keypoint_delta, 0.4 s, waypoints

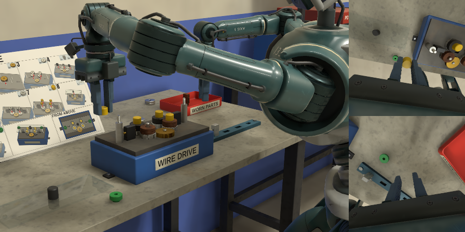R 95 412 1562, -1 100 0, -22 -1 98, 27. L -164 322 1109, 1 100 0, 70 0 71, 21. Base. Camera 514, 0 29 96, 100 0 0

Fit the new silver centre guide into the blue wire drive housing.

R522494391523500509483500489 L483498480489500491506500508 B500500500
